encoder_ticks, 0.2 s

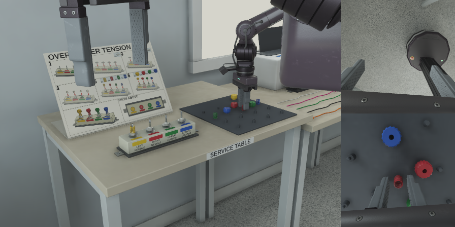R joints 97 90 -126 97 -61 -4 55, 340 -503 878, 0 0 -100, 67 -74 0, 29. L joints 28 137 -10 131 -77 46 120, 286 392 1221, 0 0 -100, 0 -100 0, 110. Torso joints 809. Base. Camera 37 742 1308, 42 -84 -34, -90 -43 -3
3157,3067,609,3155,1351,2008,2671,29,2366,3610,1929,3534,1172,2575,3410,110,809,0,0,2048

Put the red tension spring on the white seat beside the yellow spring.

3157,3067,609,3155,1351,2008,2671,3,2366,3610,1929,3534,1172,2575,3409,110,809,0,0,2048
